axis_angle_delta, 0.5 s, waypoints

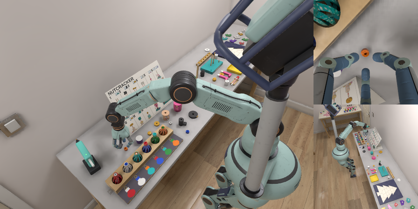R 530 345 57, 0 0 -100, 95 31 0, 32, tips 0 -24 147, 21 12 147, -21 12 146. Base. Camera -56 686 970, 49 -53 -70, -77 -63 -6

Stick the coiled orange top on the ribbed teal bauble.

position: -0.2 0.0 -4.1; rotation: -0.94 0.23 0.26 0.4; gripper: 3.2; thumb: 0.0 0.0 0.0; index: 0.0 0.0 0.0; middle: 0.0 0.0 0.0
base: 0.0 0.0 0.0
